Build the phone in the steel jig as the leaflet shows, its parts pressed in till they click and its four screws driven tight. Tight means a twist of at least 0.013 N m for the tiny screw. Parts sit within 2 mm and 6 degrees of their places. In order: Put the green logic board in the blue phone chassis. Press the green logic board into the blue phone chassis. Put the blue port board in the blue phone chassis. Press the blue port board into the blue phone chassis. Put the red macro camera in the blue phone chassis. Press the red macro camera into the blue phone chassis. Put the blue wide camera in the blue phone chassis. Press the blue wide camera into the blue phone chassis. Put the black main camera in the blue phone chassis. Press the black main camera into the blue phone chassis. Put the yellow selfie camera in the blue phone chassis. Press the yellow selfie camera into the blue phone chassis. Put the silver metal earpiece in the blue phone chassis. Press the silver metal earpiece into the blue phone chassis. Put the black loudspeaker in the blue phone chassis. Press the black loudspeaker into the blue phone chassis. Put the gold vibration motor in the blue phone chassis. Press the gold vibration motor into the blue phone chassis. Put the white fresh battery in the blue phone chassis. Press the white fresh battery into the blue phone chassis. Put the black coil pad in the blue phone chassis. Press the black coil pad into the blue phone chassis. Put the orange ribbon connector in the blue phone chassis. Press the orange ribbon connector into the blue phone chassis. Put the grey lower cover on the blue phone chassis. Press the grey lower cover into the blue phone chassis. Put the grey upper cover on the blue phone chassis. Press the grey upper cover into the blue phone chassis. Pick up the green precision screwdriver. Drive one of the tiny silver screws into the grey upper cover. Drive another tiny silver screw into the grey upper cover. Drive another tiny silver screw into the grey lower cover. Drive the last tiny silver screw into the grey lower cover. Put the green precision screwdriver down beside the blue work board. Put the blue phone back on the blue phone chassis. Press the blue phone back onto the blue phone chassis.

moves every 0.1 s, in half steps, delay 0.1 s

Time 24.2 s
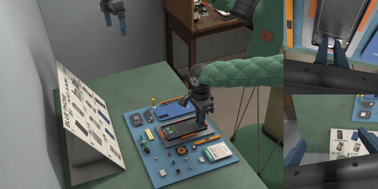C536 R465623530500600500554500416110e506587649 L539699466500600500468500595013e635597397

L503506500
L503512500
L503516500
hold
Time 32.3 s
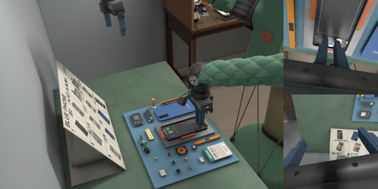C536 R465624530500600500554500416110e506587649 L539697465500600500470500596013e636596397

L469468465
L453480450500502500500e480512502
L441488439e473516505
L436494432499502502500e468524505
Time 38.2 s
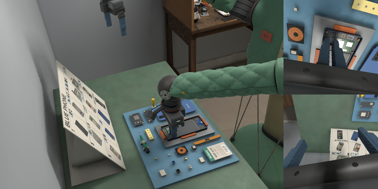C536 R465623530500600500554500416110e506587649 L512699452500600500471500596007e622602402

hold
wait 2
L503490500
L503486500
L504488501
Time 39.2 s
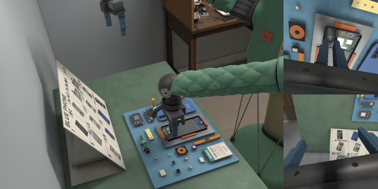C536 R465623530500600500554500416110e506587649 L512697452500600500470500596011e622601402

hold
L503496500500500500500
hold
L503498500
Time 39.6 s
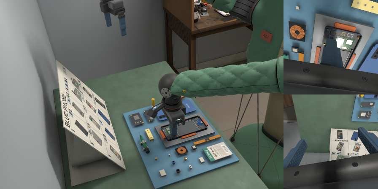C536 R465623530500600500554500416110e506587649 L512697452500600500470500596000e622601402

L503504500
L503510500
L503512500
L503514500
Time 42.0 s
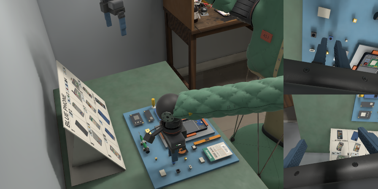C536 R465623530500600500554500416110e506587649 L509695421500600500471500596017e630606396

L503506500
L504514498
L504520498
L503522500
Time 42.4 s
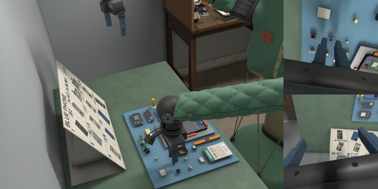C536 R465623530500600500554500416110e506587649 L509697421500600500471500596017e630607396

L502516501
L502506501
L503502500
L503500500500498500483
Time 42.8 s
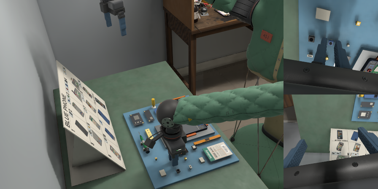C536 R465623530500600500554500416110e506587649 L509701421500600500471500596017e629609396

hold
hold
hold
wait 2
L503488500e488502506
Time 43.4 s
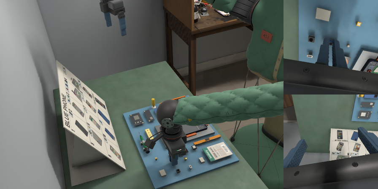C536 R465623530500600500554500416110e506587649 L509701421500600500471500596009e629609396

L504476501e487496507
L503466510e489494507
L504462521e488494509
L505468542e483492512
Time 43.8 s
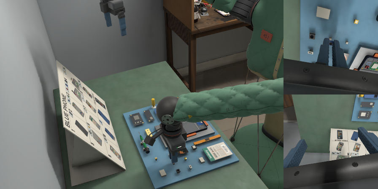C536 R465623530500600500554500416110e506587649 L509697422500600500471500596009e629606396

L504476559e478492516
L504484572e471494518
L507492582e467496520
L508498577e465502518
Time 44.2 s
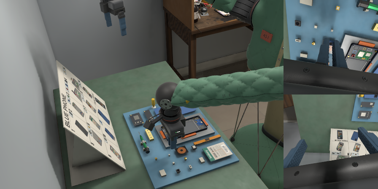C536 R465623530500600500554500416110e506587649 L510692434500600500471500596009e627602399

L507502566e466506517
L506508548e472508513
L504510537e473510512
L504510521e479514507
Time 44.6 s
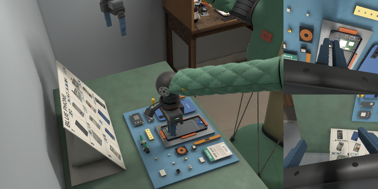C536 R465623530500600500554500416110e506587649 L511693449500600500471501596009e623600402

L504508508e482518504
L503504500e486516502
Le488512503
hold
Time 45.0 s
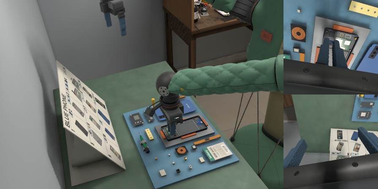C536 R465623530500600500554500416110e506587649 L511695451500600500471500596009e622601403

hold
hold
hold
L503502500
L504508501
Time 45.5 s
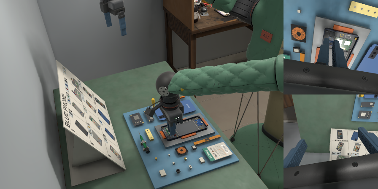C536 R465623530500600500554500416110e506587649 L511695451500600500471500596009e622600403

L504510501
L503510500
L502508501
L502504501
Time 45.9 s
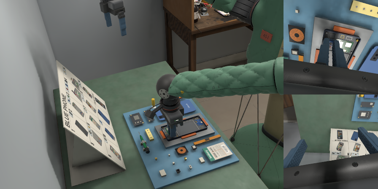C536 R465623530500600500554500416110e506587649 L511698451500600500471500596009e621602403

L503500500
L503500500502500501510
L503500500502500501504
hold
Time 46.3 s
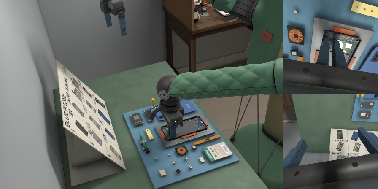C536 R465623530500600500554500416110e506587649 L511699451500600500471500596009e621602402

hold
hold
hold
L503496500
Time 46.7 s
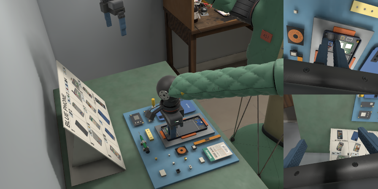C536 R465623530500600500554500416110e506587649 L511699452500600500471500596013e621603402

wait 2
L503490500
L503486500
L500488497
L497494498
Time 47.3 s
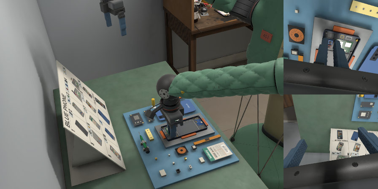C536 R465623530500600500554500416110e506587649 L511698451500600500471500596013e621602402

L497496498
hold
hold
L504498501500500500487
hold
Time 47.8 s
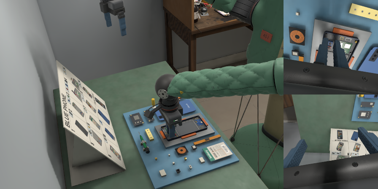C536 R465623530500600500554500416110e506587649 L510697451500600500471500596013e621602403

hold
hold
hold
L503504500
L503510500
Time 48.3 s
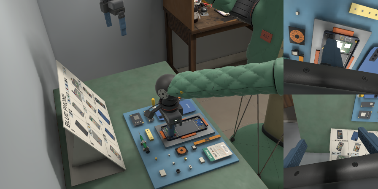C536 R465623530500600500554500416110e506587649 L510697451500600500471500596000e621602403

L503510500e483512505
L503512500
L503514500
hold
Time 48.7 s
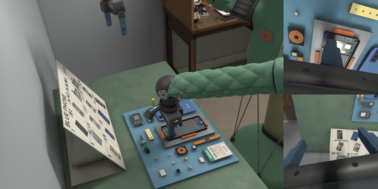C536 R465623530500600500554500416110e506587649 L510698451500600500471500596000e620602403

hold
hold
L503504500
L502492497
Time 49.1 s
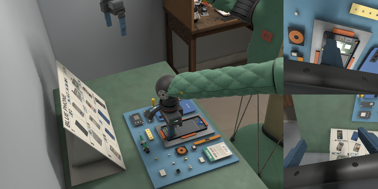C536 R465623530500600500554500416110e506587649 L510698451500600500471500596000e620602403

L503478492
L504464485499500502510
L508464468499502502507e508496496
L509472446500504500508e512504491
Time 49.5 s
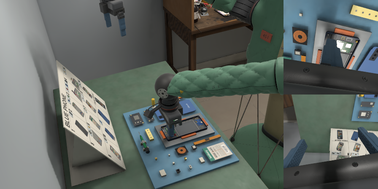C536 R465624530500600500554500416110e506587649 L510695449500600500471500596001e622601402

L509482423e518516484
L508492409500502500507e518524481
L508498405500504500500e518526481
L509500411500504500505e512526484
